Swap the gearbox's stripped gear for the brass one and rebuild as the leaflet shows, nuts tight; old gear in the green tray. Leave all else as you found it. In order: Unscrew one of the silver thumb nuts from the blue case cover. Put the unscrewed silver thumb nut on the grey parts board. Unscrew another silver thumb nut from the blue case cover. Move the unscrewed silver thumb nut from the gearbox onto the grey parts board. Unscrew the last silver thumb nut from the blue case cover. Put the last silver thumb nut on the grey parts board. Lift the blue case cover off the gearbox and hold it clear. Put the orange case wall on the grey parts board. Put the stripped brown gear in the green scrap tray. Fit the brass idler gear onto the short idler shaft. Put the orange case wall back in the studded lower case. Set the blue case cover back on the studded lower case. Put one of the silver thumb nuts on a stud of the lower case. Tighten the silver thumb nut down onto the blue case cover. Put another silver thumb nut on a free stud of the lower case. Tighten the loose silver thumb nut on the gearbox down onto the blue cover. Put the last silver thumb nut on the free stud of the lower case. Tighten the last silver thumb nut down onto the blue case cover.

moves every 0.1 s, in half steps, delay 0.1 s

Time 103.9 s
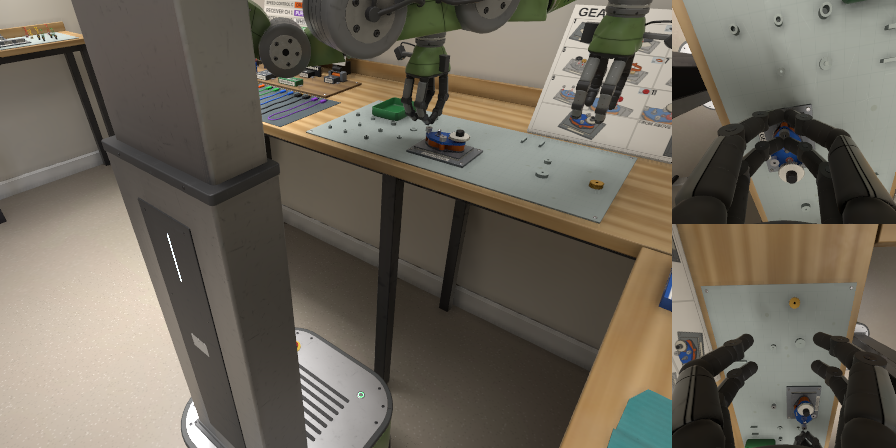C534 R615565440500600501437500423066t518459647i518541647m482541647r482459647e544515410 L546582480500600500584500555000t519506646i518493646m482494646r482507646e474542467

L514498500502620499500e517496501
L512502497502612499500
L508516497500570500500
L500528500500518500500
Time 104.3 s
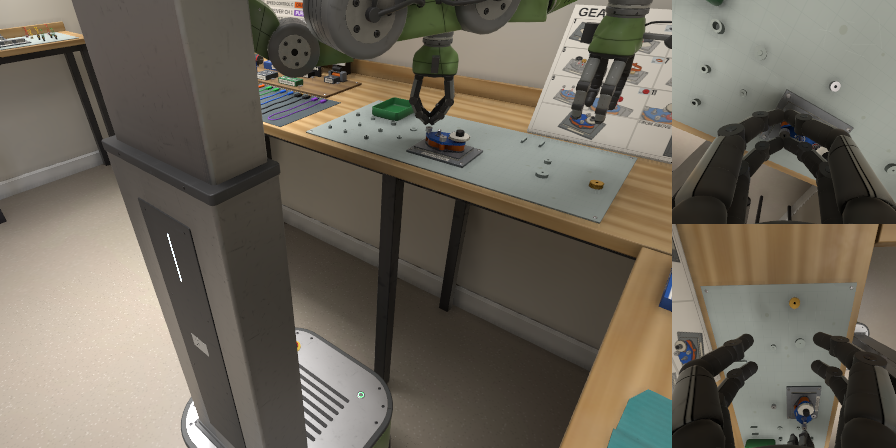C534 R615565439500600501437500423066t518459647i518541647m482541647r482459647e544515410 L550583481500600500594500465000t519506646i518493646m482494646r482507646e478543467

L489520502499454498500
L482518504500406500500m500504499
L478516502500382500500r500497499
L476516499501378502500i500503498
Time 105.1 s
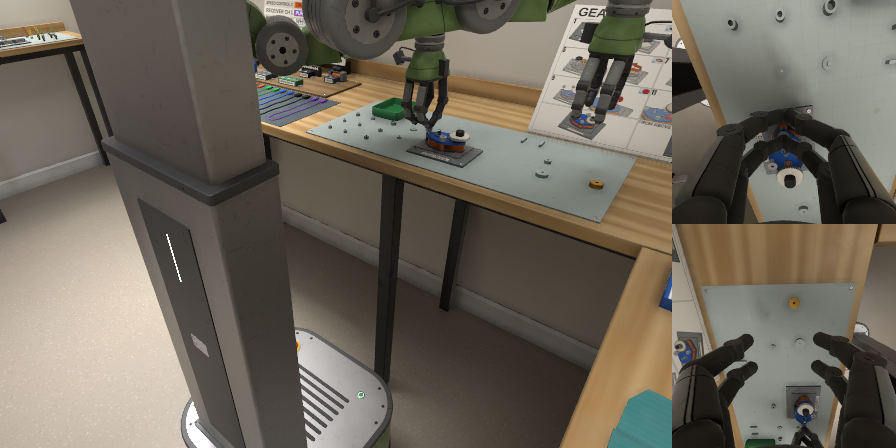C534 R614565439500600501437500423066t518459647i518541647m482541647r482459647e544515410 L546584479502600499559499580000t519506646i518493646m482493645r482506645e471540466

L488516481499376503500e489498493
Re500506500 L491516482499378503500e492502495
L494516480499376503500r500496499
L500516481498376504500r500497499
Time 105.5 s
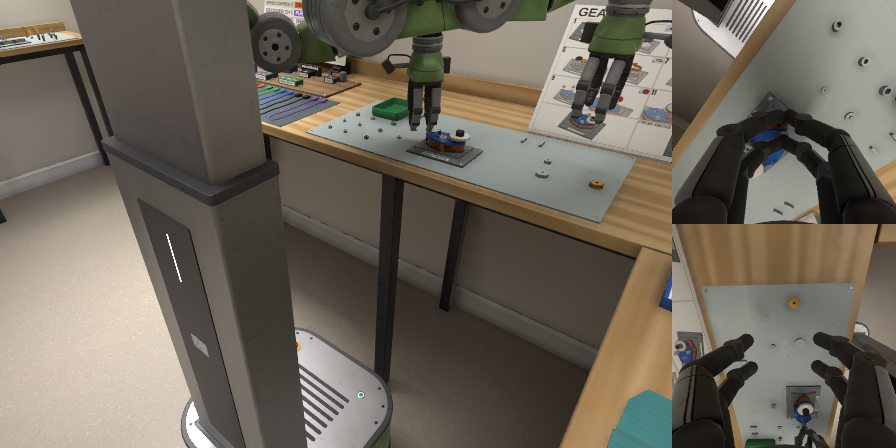C534 R614564439500600501437500423066t518459647i518541647m482541647r482459647e544515410 L545584476502600500486500599000t519506646i518493646m482493645r482505645e469539465

L504516483498378504500
L507516484498378504500
L510516489498378504500
L510514494497386502500
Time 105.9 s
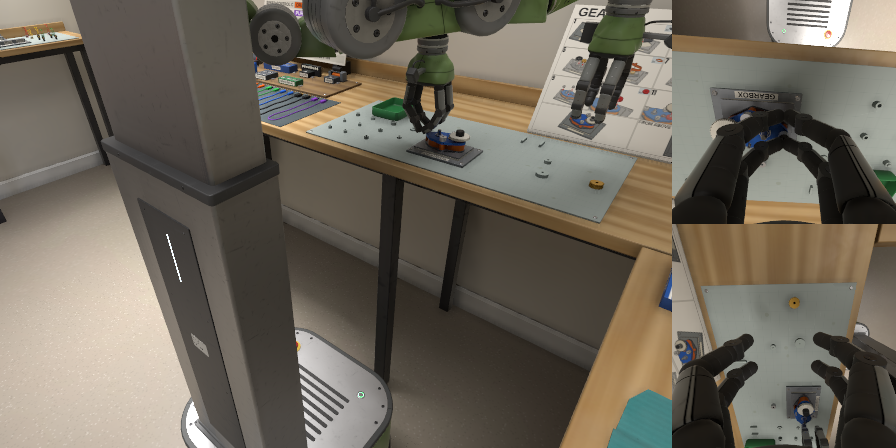C534 R614565439500600501437500422066t518459647i518541647m482541647r482459647e545516410 L547584473501600501414501551000t519506646i518493646m482493645r482506645e471535464

L505500497497428502500i500504499
L497486499498480501500
L488484500498542501500m500503499r500499499
L482488502500592500500
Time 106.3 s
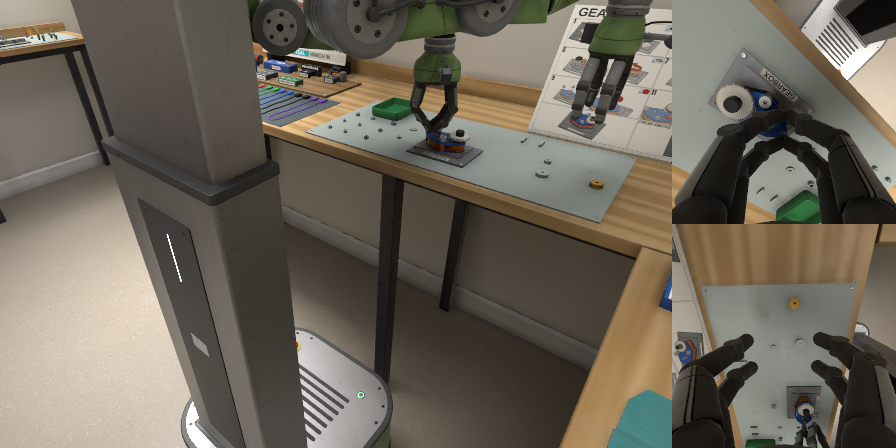C534 R615565440500600500437500422066t518459647i518541647m482541647r482459647e544516410 L549583472500600501400500502000t519506646i518493646m482493646r482506646e473531464

L477496505500614500500r500498499
L480498510500620500500
L485500514500620500500
L491500515500620500500
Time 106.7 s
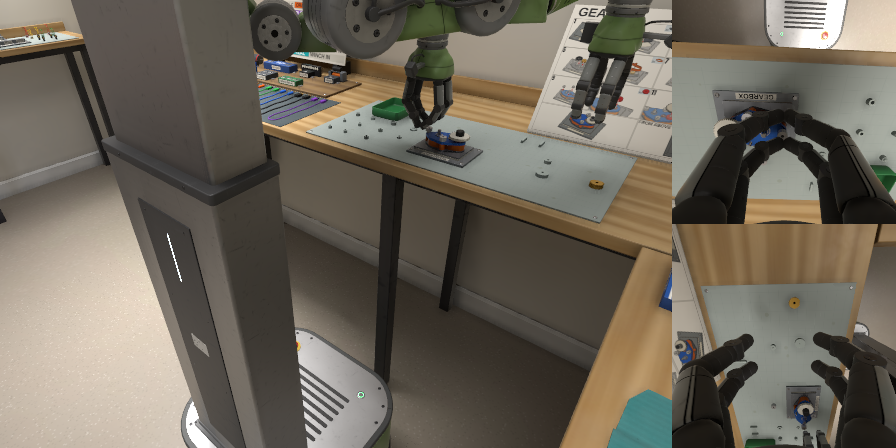C534 R614564439500600501437500423066t518459647i518541647m482541647r482459647e544516410 L545582473500600500429500571000t519506646i518493646m482493645r482507646e470534464

L495498518500620500500
Re501498502 L496498517501620502500e510522508
L499498517501620502500
L503500517500620500500
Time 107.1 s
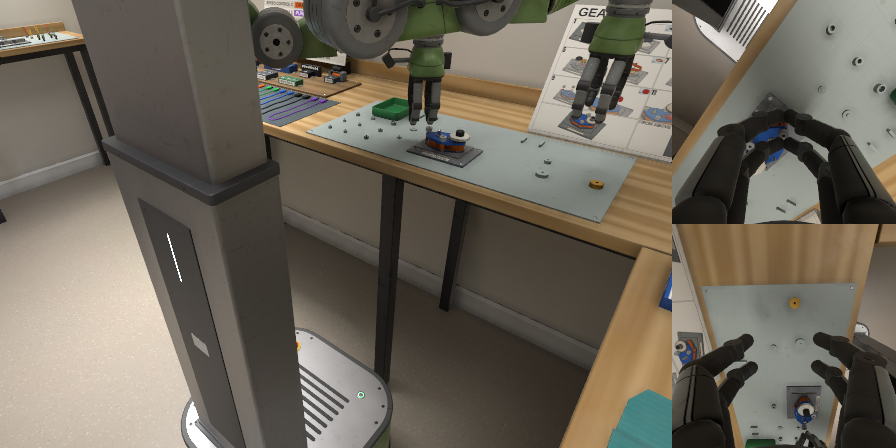C534 R615565440500600500437500423066t518459647i518541647m482541647r482459647e544515410 L544582477500600500511500599000t519506646i518493646m482493645r482507646e470538465

L507498515500620500500m500503499r500497499
L510500512500620500500
L514500508500620500500
L515498505502620499500
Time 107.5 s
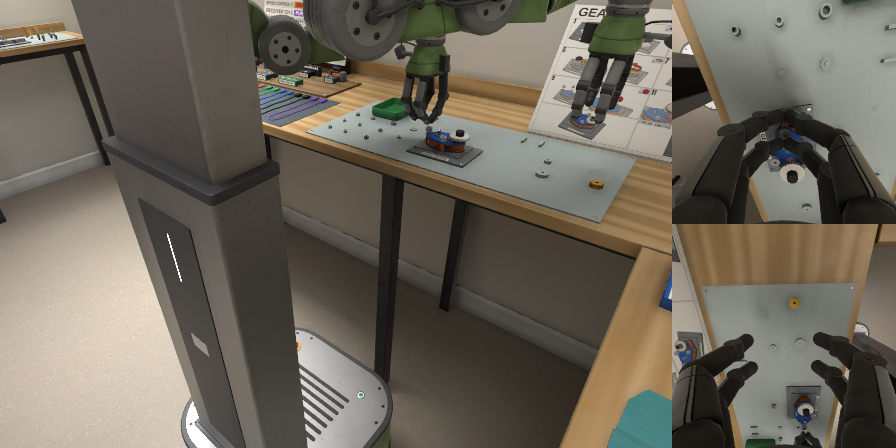C534 R615565439500600500437500423066t518459647i518541647m482541647r482459647e544515410 L546582480500600500584501554000t519506646i518493646m482493646r482507646e474541467

L514498500501620497500
L513502499500610500500
L508516497500570500500
L499528498499518498500r500496499
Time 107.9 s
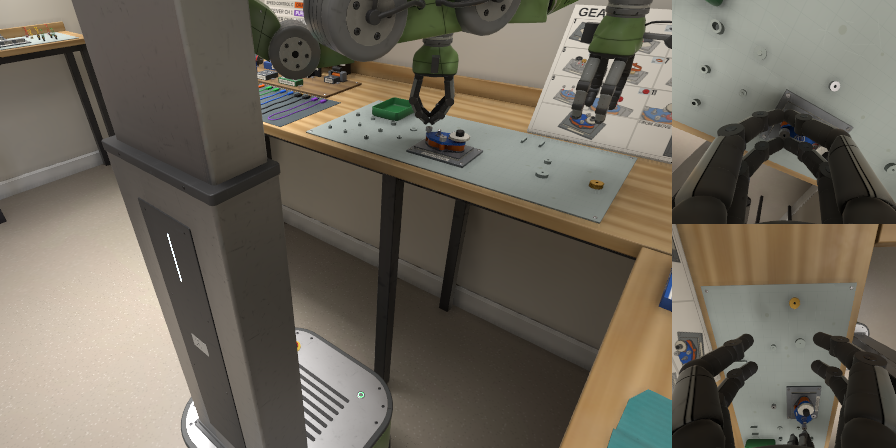C534 R615565439500600500437500423066t518459647i518541647m482541647r482459647e544515410 L550582481500600500596500471000t519506646i518493646m482493646r482507646e478543467

L489522502499454498500
L482516504500404500500m500504499
L478516502501382502500
L476516499501378502500
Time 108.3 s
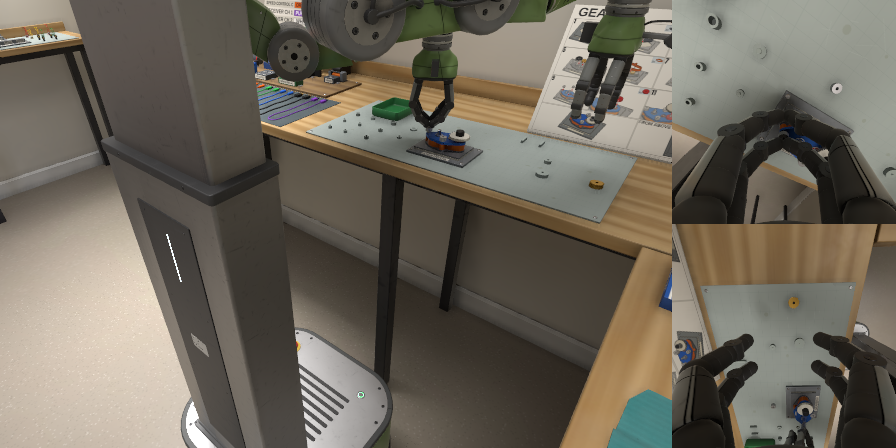C534 R614564439500600501437500423066t518459647i518541647m482541647r482459647e544515410 L549584481501600499600499504000t519506646i518493646m482493645r482506645e476543467

L475516494501376502500
L478516491501376502500
L480516487500378504500
L482516483500376504500
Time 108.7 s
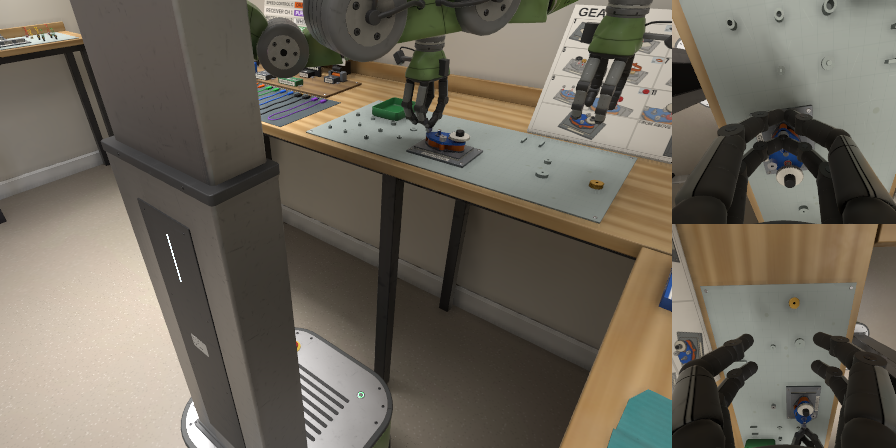C534 R614565439500600501437500423066t518459647i518541647m482541647r482459647e544515410 L546584479502600500560499580000t519506646i518493646m482492645r482505645e471541466

L487516482499376503500
L490516480499378503500e490492492
L494516480499378503500e499494494
L499516479498378504500
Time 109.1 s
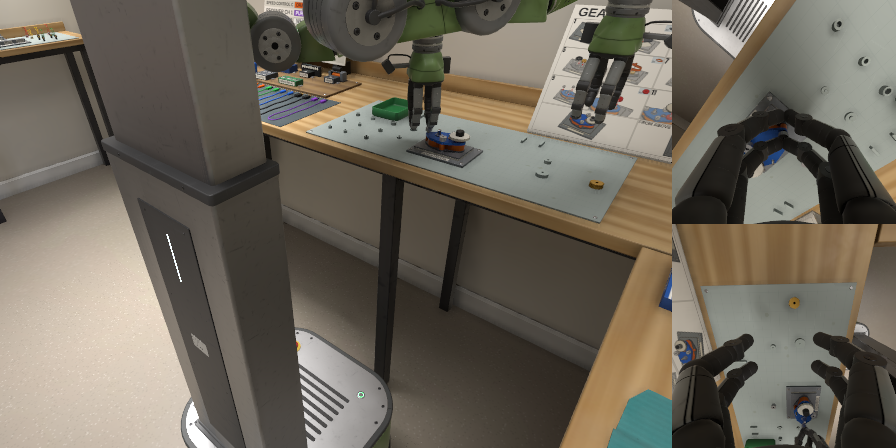C534 R614565439500600500437500423066t518459647i518541647m482541647r482459647e544515410 L545584476502600500475500597000t519506646i518493646m482493645r482506645e469538465

L503516482498378504500
L507516484498378504500
L510516489498376504500
L510514494497384502500
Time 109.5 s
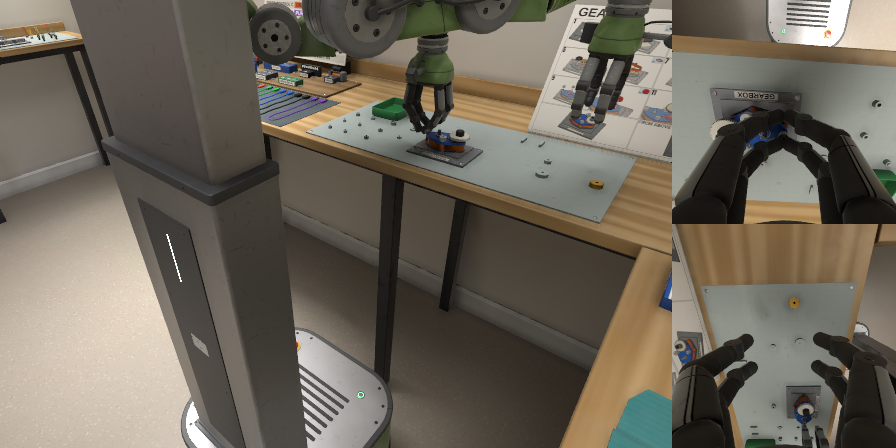C534 R614565440500600500437500423066t518459647i518541647m482541647r482459647e544515410 L547584473501600501409501542000t519506646i518493646m482493645r482506645e471533464

L505500497497426502500
L499486498
L497484502
L496488505499498498500
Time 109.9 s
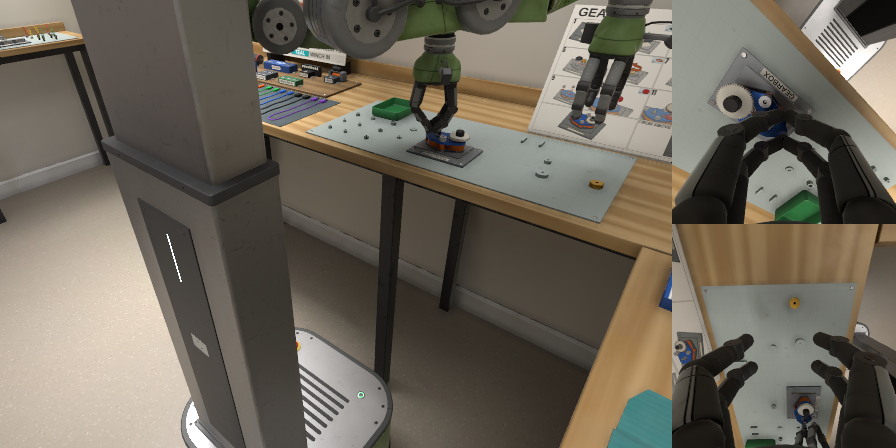C534 R615565440500600500437500423066t518459647i518541647m482541647r482459647e544515410 L549582472500600500400500500000t519506646i518493646m482493645r482506646e473530464

L495496503
hold
hold
Lm500504499
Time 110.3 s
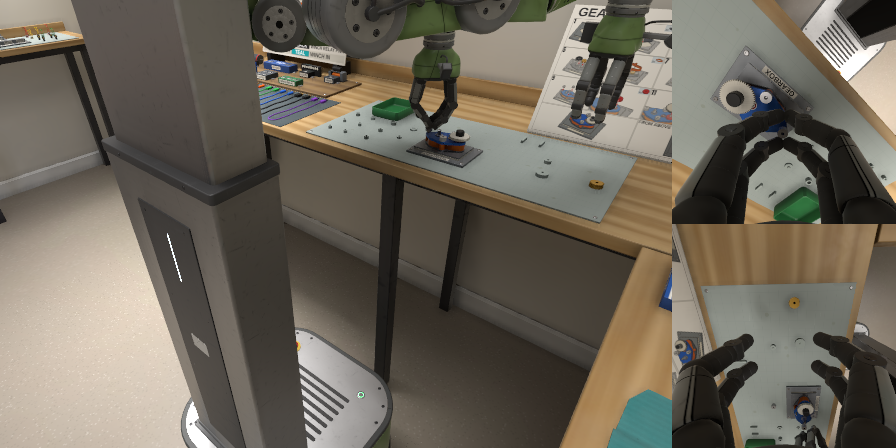C534 R614565439500600501437500423066t518459647i518541647m482541647r482459647e544515410 L549582473500600500400500499000t519506646i518493646m482493646r482506646e473530464

L496500500500508500500
L488498500500548500500
Re501498502 L482498502500594500500e493524500
L482498504500616500500
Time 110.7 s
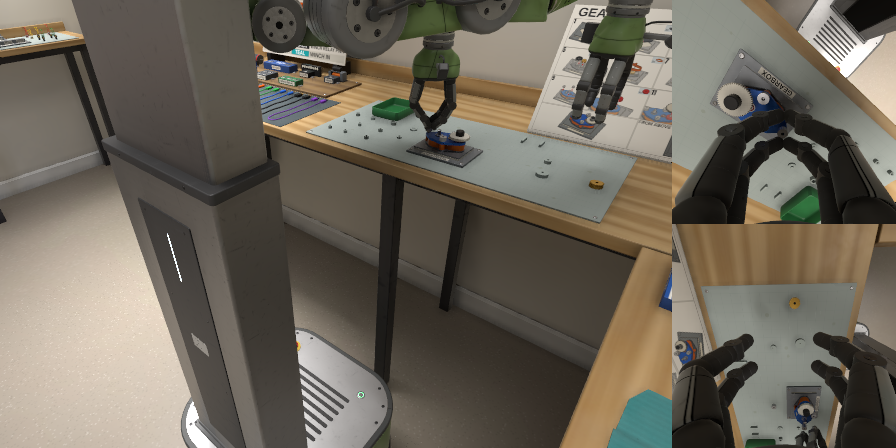C534 R615565440500600500437500423066t518459647i518541647m482541647r482459647e544515410 L548582473500600500403500523000t519506646i518493646m482493646r482506646e471532464

L484500508500620500500
L486500511500618500500
L490498514500618500500
L492498514500620500500
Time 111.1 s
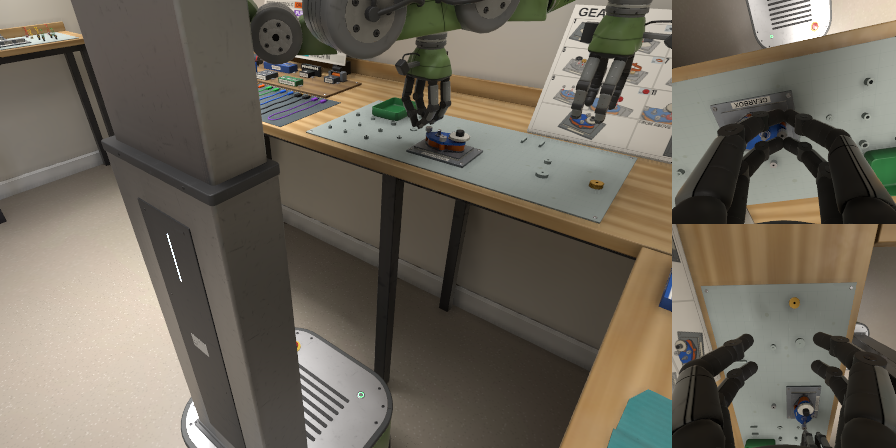C534 R615565439500600501437500423066t518459647i518541647m482541647r482459647e544515410 L545582475500600500456501590000t519506646i518493646m482493646r482506646e470537465

L495500515502622499500
Re503500501 L499500517502620499500e511522507
Re503500501 L503498517500620500500e517522508
L509498514500618500500e517512508
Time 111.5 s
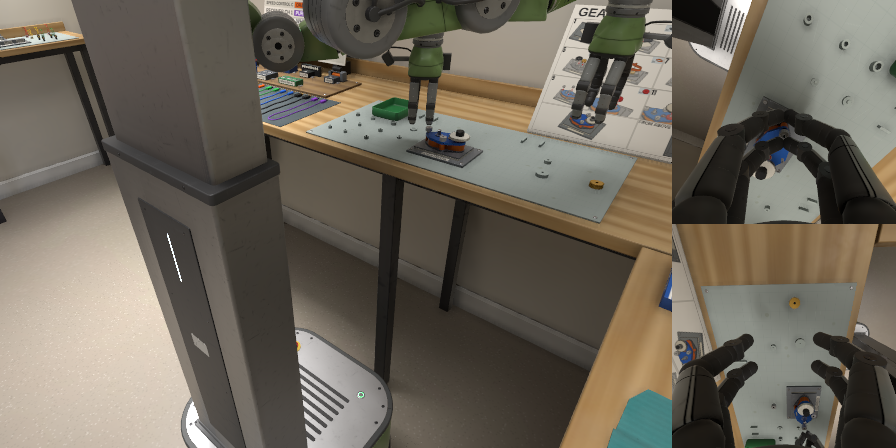C534 R615565439500600501437500423066t518459647i518541647m482541647r482459647e544515410 L544582478500600500532500595000t519506646i518493646m482493646r482506646e471540466

L512498511502618499500e516502507
Re503500501 L513498509502620499500e519506504
L513500506500620500500e518502505
L515498502500620500500
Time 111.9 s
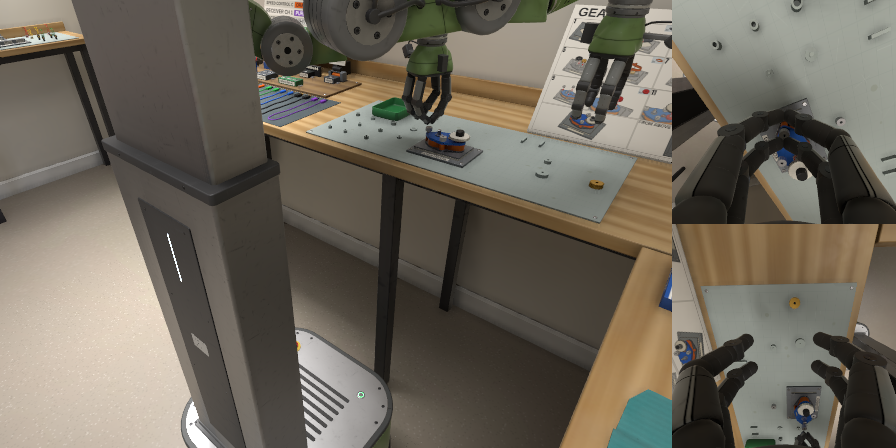C534 R615565440500600501437500423066t518459647i518541647m482541647r482459647e544515410 L548582481500600500597500524000t519506646i518493646m482493646r482506646e476542467

L512502497502612499500
L508516497502572499500
L500528500500518500500
L491520501499454498500
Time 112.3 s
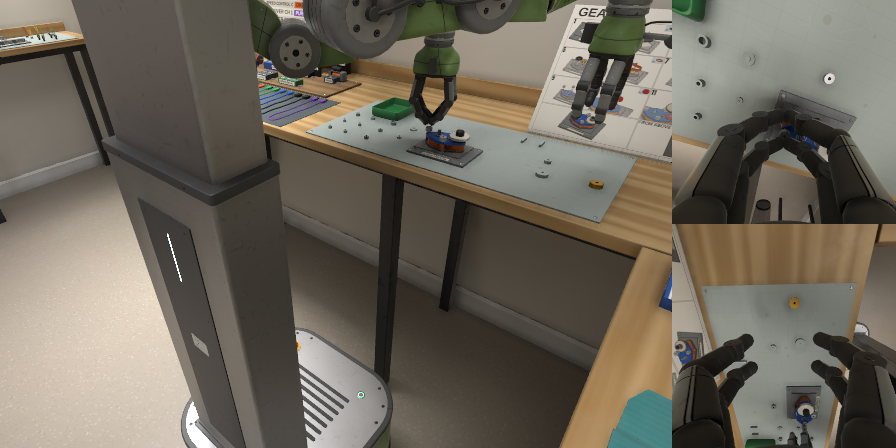C534 R615565439500600501437500423066t518459647i518541647m482541647r482459647e544515410 L551584481500600500592500461000t519506646i518493646m482493646r482505645e478543467

L482518504500404500500m500505499r500496499
L478518502500382500500
L477516498501378502500
L477516493501376502500m500504499r500498499
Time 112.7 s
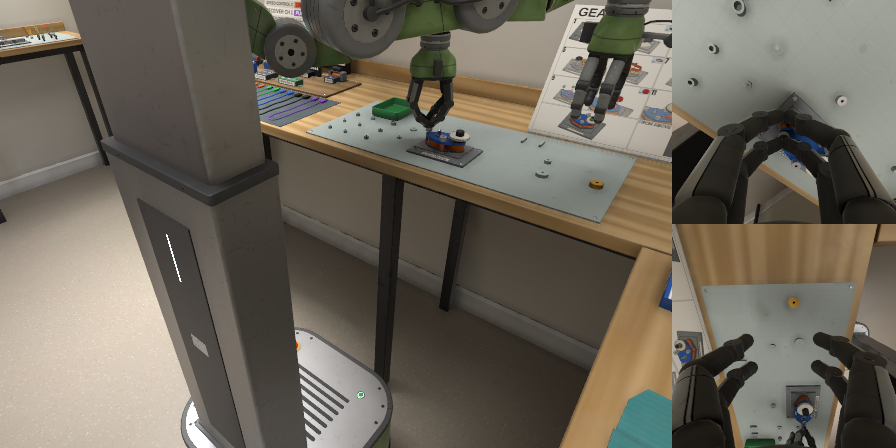C534 R614564439500600501437500423066t518459647i518541647m482541647r482459647e544515410 L548584481501600499596499526000t519506646i518493646m482492645r482505645e474542467

L479516489501376502500
L482516486501376502500e480500491
L484516482499376503500r500499500
L488514481499378503500
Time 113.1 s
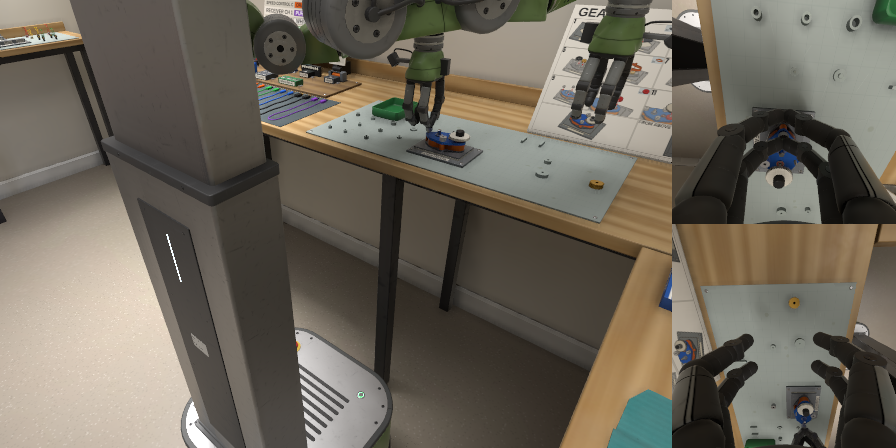C534 R614565439500600501437500423066t518459647i518541647m482541647r482459647e544515410 L545584479502600500540499592000t519506646i518493646m482493644r482505644e470540466

L492514479499378503500
L497514481499378503500m500502500r500499500
L500514481498378504500
L504514483498378504500r500499500
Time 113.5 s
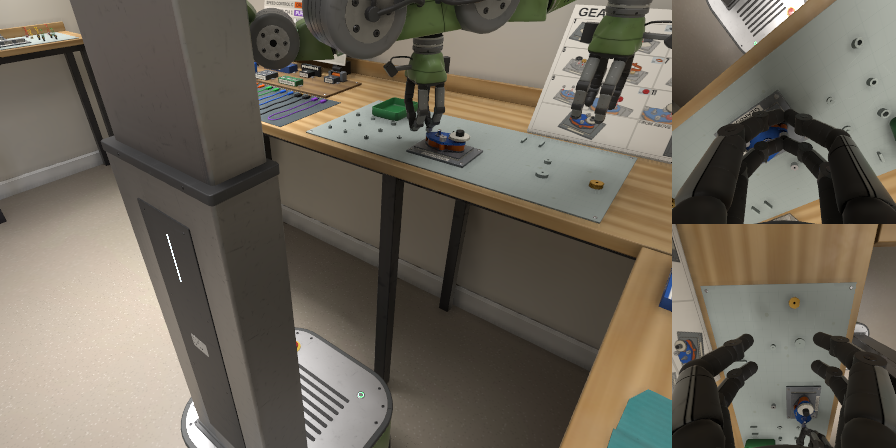C534 R614565439500600501437500423066t518459647i518541647m482541647r482459647e544515410 L545584475502600500454500589000t519506646i518493646m482494644r482506644e469536464

L508514486498376504500e510486496
L511514491499376503500r500499501e513490499
L511512495498386501500m500501501
L505496497498428501500r500500501
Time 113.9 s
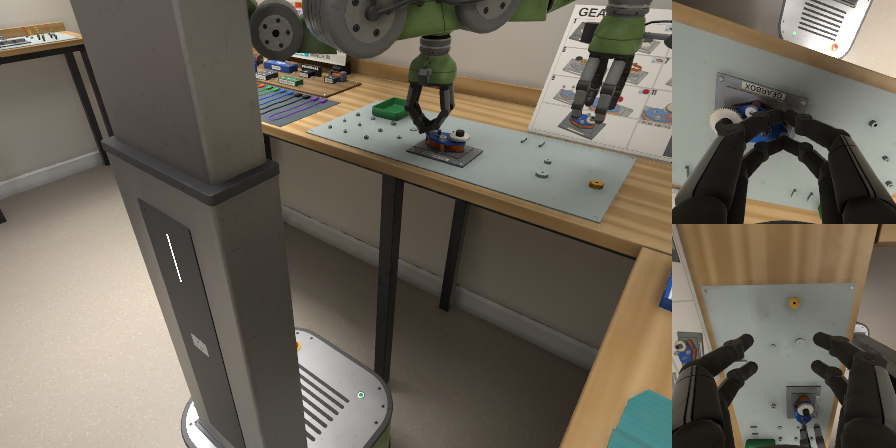C534 R615565439500600501437500422066t518459647i518541647m482541647r482459647e544514410 L548584472501600501402501521000t519506646i518493646m482494644r482506644e472532464

L497482499497480502500
L489482502498542501500
L482490504500592500500m500502499r500498499
L477498505500614500500
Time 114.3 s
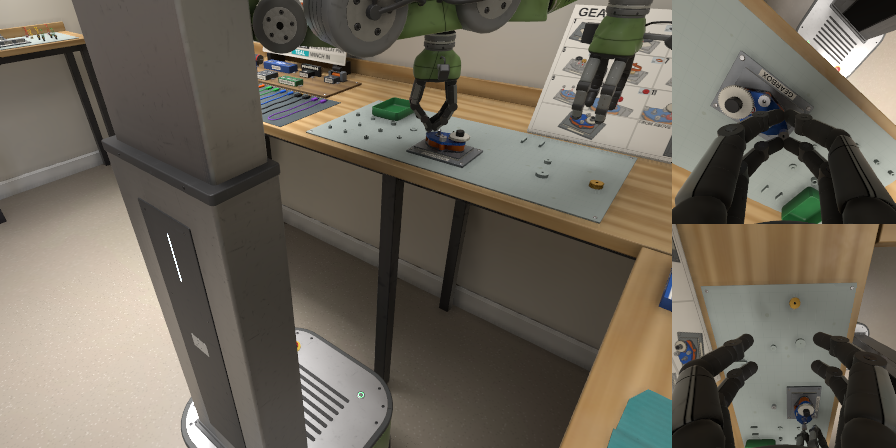C534 R615565440500600500437500423066t518459647i518541647m482541647r482459647e544515410 L548582472500600500403500523000t519506646i518493646m482493645r482507645e471532464

L481498507500618500500
L486498511500620500500
Re504500502 L489500516500620500500e501524506
L493500519500620500500m500502499e506522506
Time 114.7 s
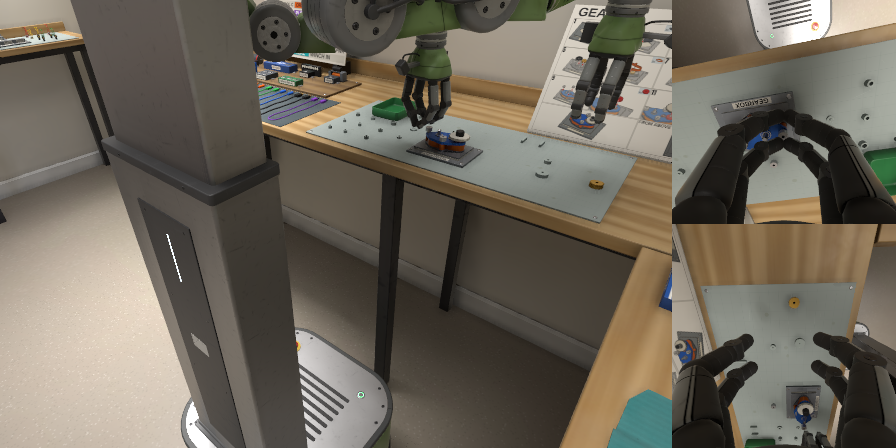C534 R614565439500600501437500423066t518459647i518541647m482541647r482459647e544515410 L545581474501600500456500590000t519506646i518493646m482493645r482507645e470536465

Re501504502 L497498518500620500500e509520506
L501498516500620500500r500497499
L503498517500620500500m500503499
L507500515503620501500
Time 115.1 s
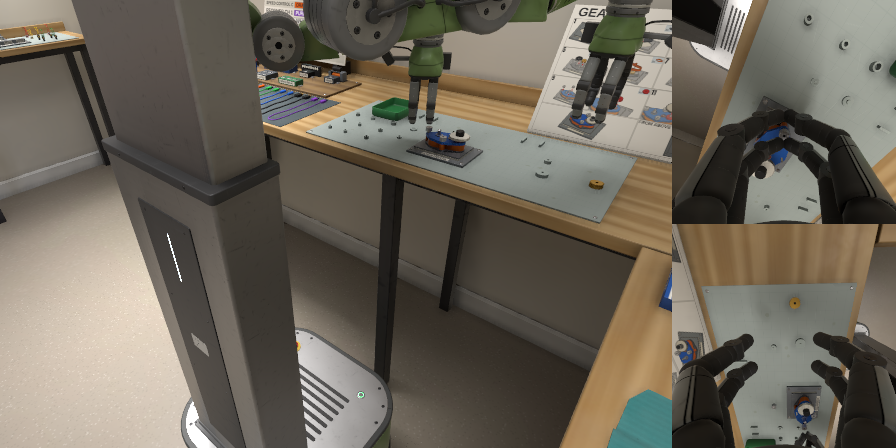C534 R615565440500600501437500423066t518459647i518541647m482541647r482459647e544515410 L545582478500600499542500591000t519506646i518493646m482493645r482507645e472540466

L510498512502620499500
L513498509500620500500
L515500505500618500500
L516500499500620500500
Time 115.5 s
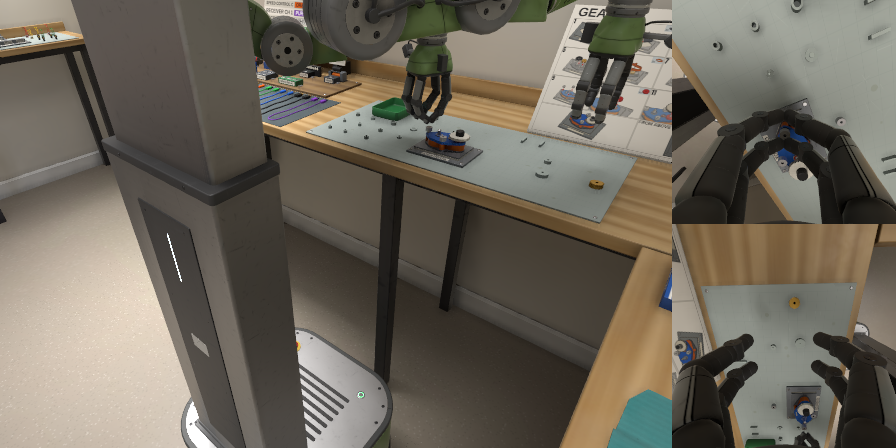C534 R615565439500600501437500423066t518459647i518541647m482541647r482459647e544515410 L548582481500600500597500524000t519506646i518493646m482493645r482507645e476542467

L512502497502612499500
L508514497501570497500
L500528500499518498500
L489520502500454500500
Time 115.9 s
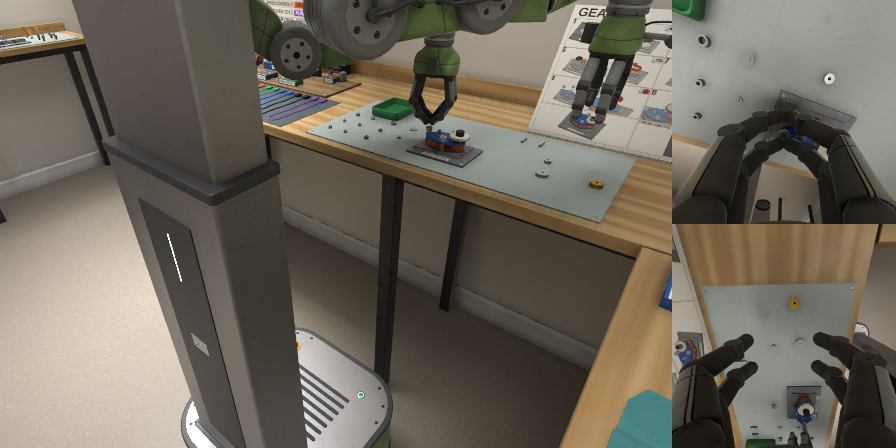C534 R615565439500600501437500423066t518459647i518541647m482541647r482459647e544515410 L551584481500600500592500461000t519506646i518493646m482493645r482506645e478544467

L480516506500404500500m500503500
L478514502500382500500
L476514499499378503500
L477514493499378503500r500496500
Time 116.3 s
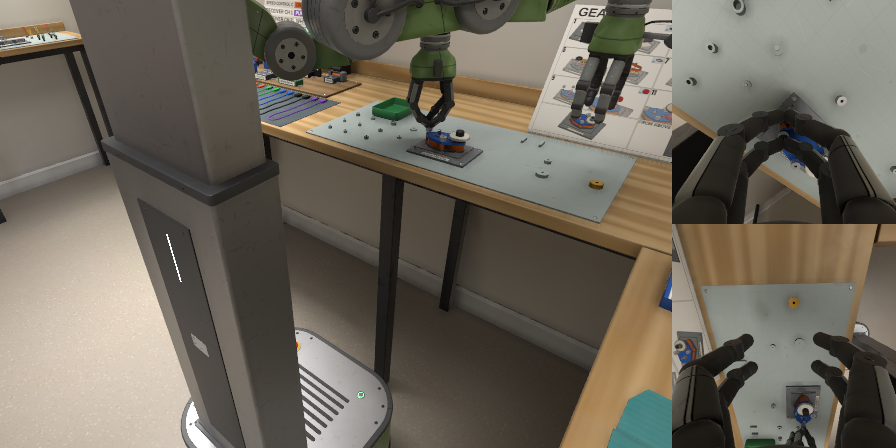C534 R614565439500600501437500423066t518459647i518541647m482541647r482459647e544515410 L548584481501600499596499526000t519506646i518493646m482494644r482506644e474543467

L478514491501376502500
L480514487502376503500
L482514483500378504500
L486514481499378503500
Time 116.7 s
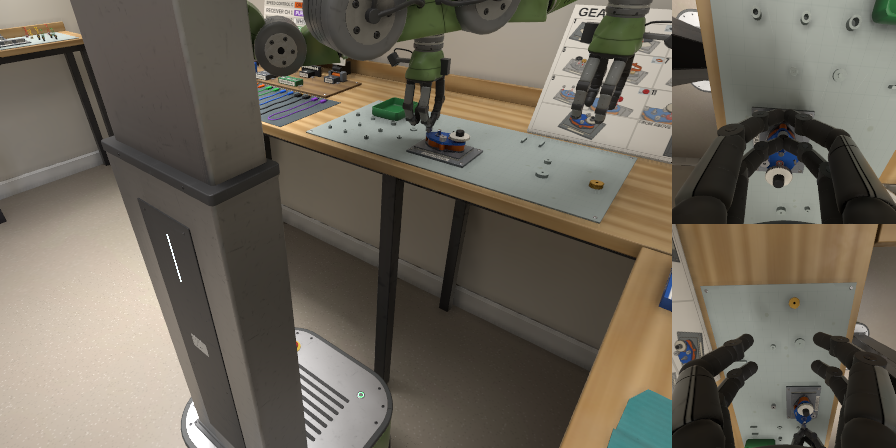C534 R614565439500600501437500423066t518459647i518541647m482541647r482459647e544515410 L545584479502600500550499587000t519506646i518493646m482493645r482506645e471541466

L492516479499378503500e493492493
L496516479499376503500e499494494
L499514479498376504500m500502500r500499500
L504514483498378504500
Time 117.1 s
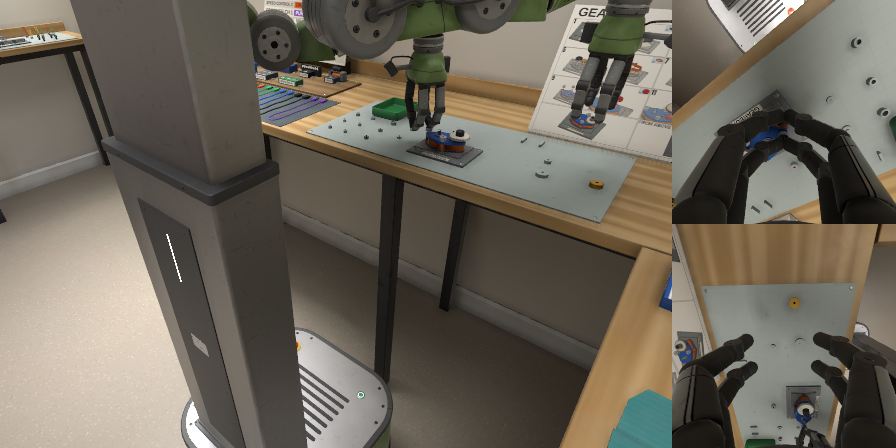C534 R614564439500600500437500423066t518459647i518541647m482541647r482459647e544515410 L545584475502600501454500589000t519506646i518493646m482494645r482506645e469537464

L508514486498378504500m500501500
L510514489497378502500r500499500
L510512494498386501500
L505498497498428501500r500499500
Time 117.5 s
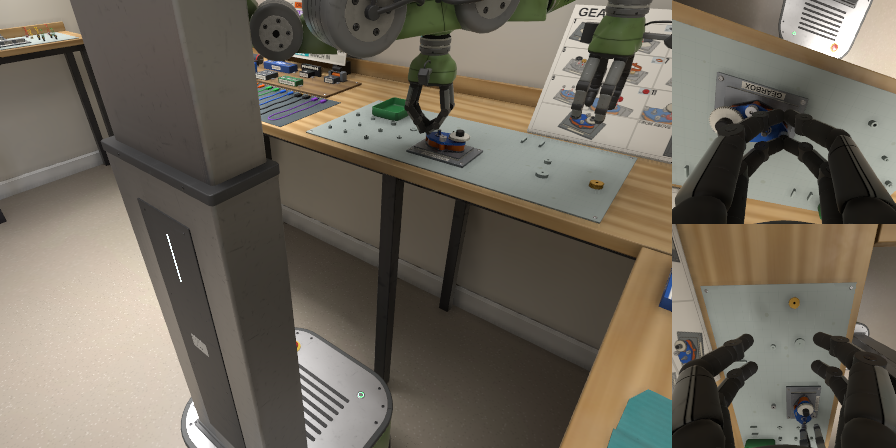C534 R614565439500600501437500423066t518459647i518541647m482541647r482459647e544515410 L548584472501600501405501531000t519506646i518493646m482494644r482506644e471533464

L499482498498472501500
L497482502r500499500
L497490507
hold
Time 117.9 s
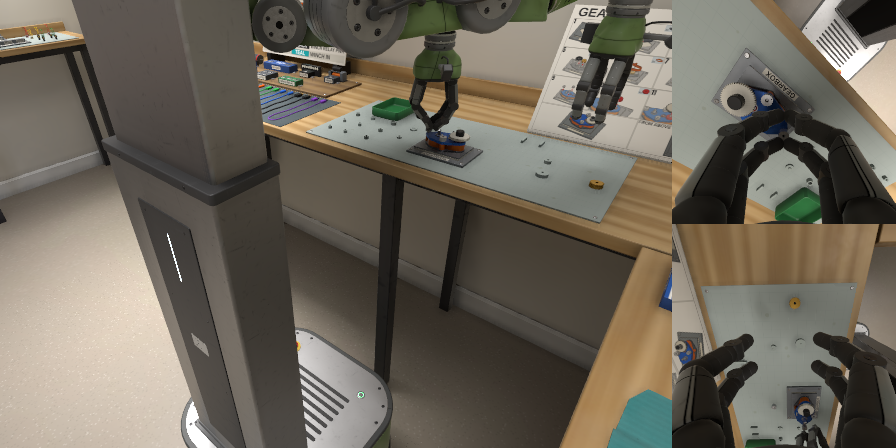C534 R615565440500600500437500423066t518459647i518541647m482541647r482459647e544515410 L549582473500600500400500499000t519506646i518493646m482493645r482507645e472530464

Lr500498499
L497498499m500502499
L497498499500498500500
Lr500497499
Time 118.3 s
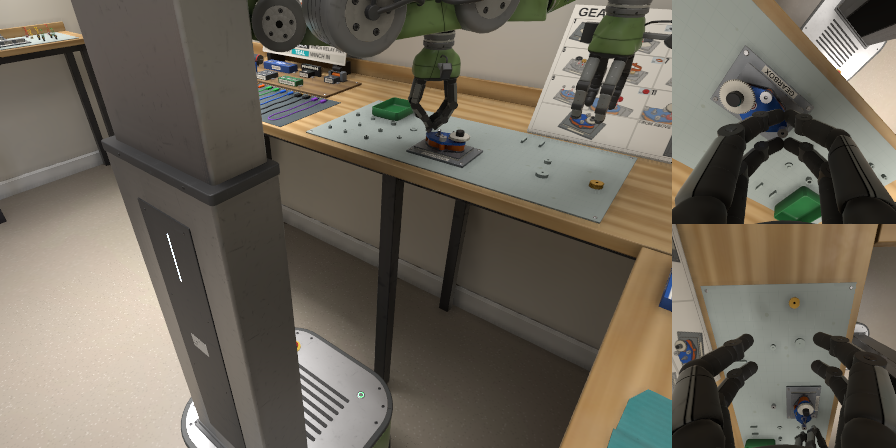C534 R615565439500600501437500423066t518459647i518541647m482541647r482459647e544515410 L549582473500600500400500499000t519506646i518493646m482493645r482507645e473530464

hold
L496500500500508500500t500499499i500503499
L491500501500544500500t500502499i500499499m500498500r500502500
Re502500503 L484498501500582500500t500510500i500491500m500489501r500511501e494522501
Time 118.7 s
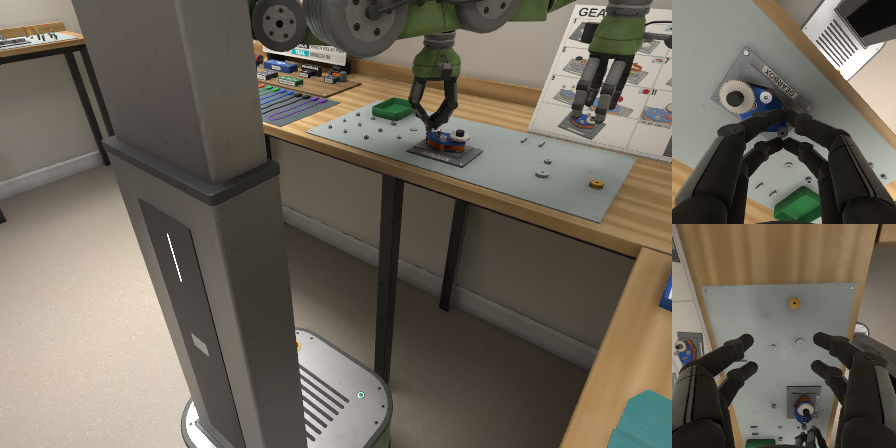C534 R615565439500600500437500423066t518459647i518541647m482541647r482459647e544515410 L548582473500600500400500505000t519507646i518493646m482493645r482507645e472530464

L482498502500598500500t500513501i500486501m500484502r500516502
L484500505500602500500
L486500509500604500500m500493501r500507501
L489500512500604500500i500498500m500498500
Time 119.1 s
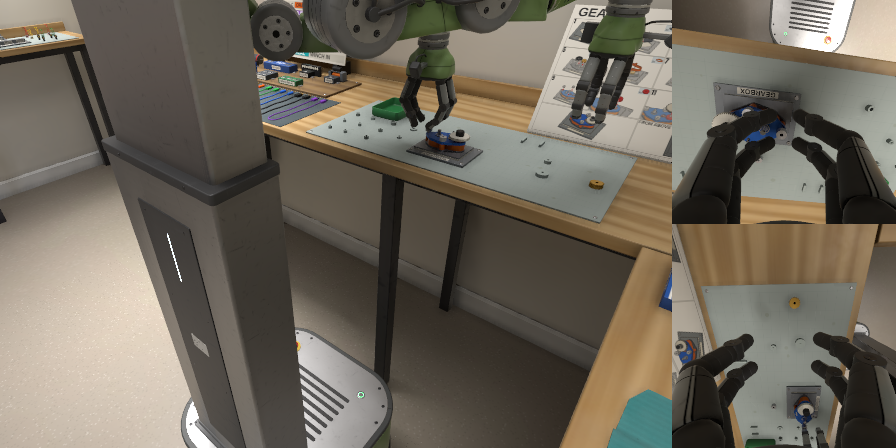C534 R615565440500600501437500423066t518459647i518541647m482541647r482459647e544515410 L546582474500600500422500563020t519519647i518482647m482480647r482520647e470534464

L490500514500602500500m500501500r500499500
L494498513500604500500
L497500514501604502500
Re503500501 L499502513501596502500t500499500m500501500r500499500e510520505
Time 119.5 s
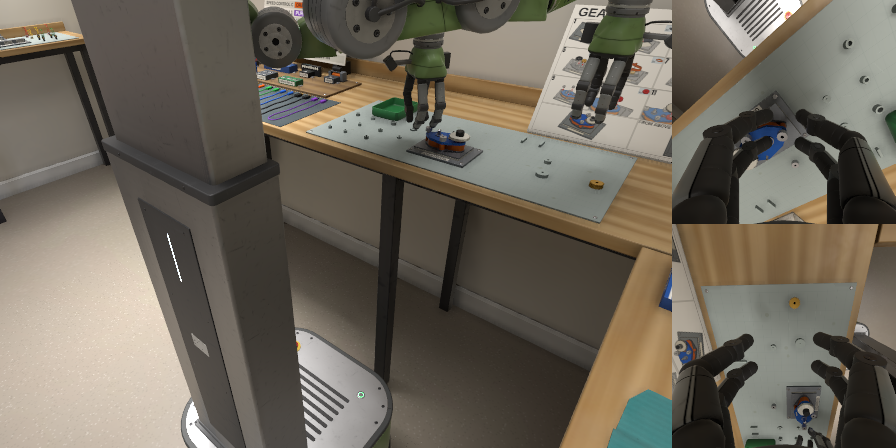C534 R615565440500600501437500423066t518459647i518541647m482541647r482459647e544515410 L544582477500600500498500600024t519520647i518480647m482479647r482521647e470538465

L498508508500560500500m500501500
L497516502m500501500
L497518499m500501500
L497514499502500499500t500497500i500503500m500503500r500497500
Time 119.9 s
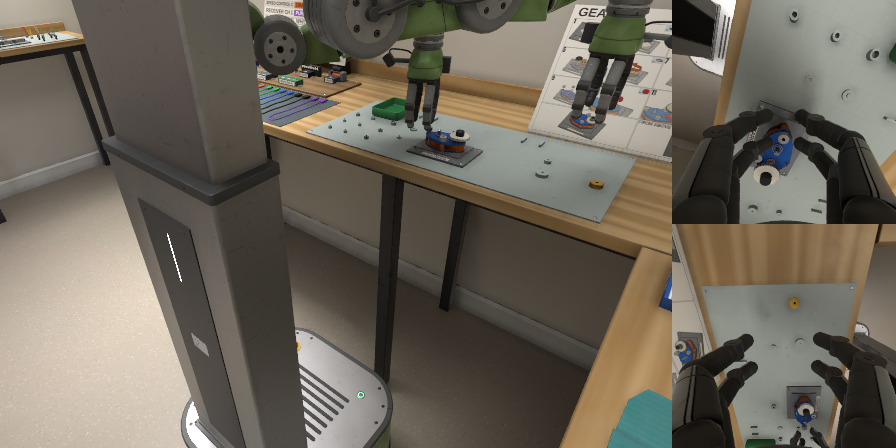C534 R615565440500600500437500423066t518459647i518541647m482541647r482459647e544515410 L544584478500600500534500594023t519519647i518480647m482480647r482520647e471541466

L497508499t500494500i500505500m500505500r500495500
Li500505500m500505500r500495500
Lt500494500i500506500m500505500r500495500
Li500506500m500506500r500495500
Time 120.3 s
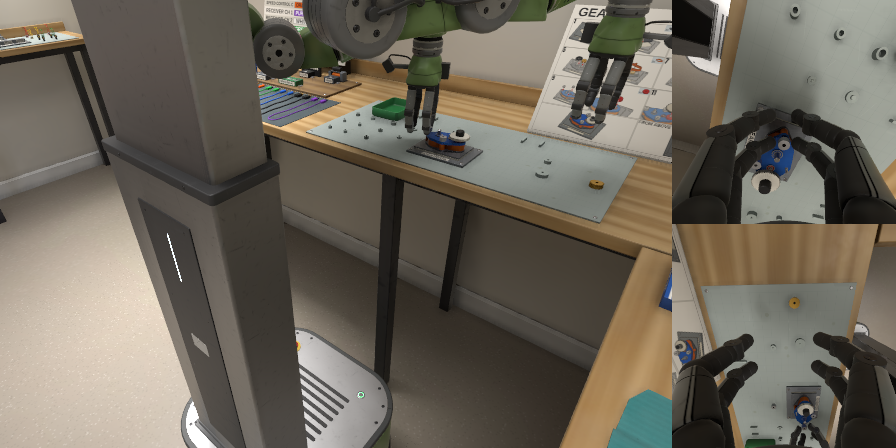C534 R615565439500600501437500423066t518459647i518541647m482541647r482459647e544515410 L544586478500600500534500594013t519514647i518485647m482484647r482516647e470542465

Lt500497499i500503499m500504499r500496499
Lt500496498i500507497m500508497r500492497
Lt499500500i500501500m500503499r500496499
Lt500501501m500503500r500496500
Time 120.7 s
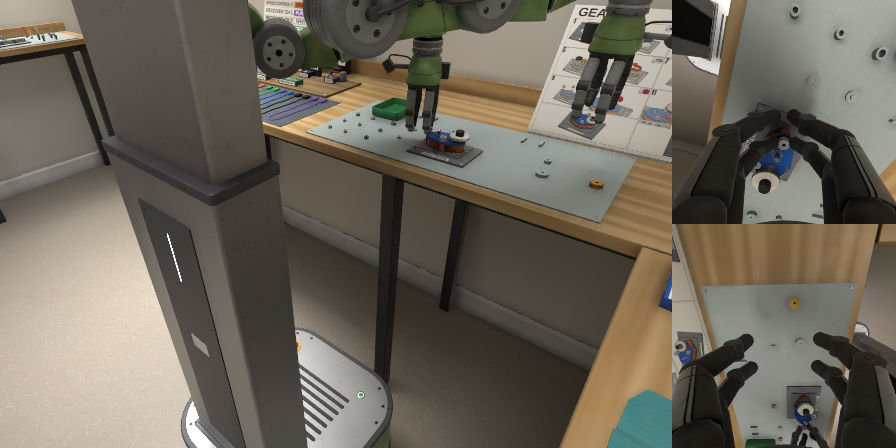C534 R615565440500600500437500423066t518459647i518541647m482541647r482459647e544515410 L544586478500600500534500594002t519509646i518491645m482487647r482514647e470542465

Lm500504500r500495500
Lm500505499r500494499
L497498499r500493498
L497496499m500506498
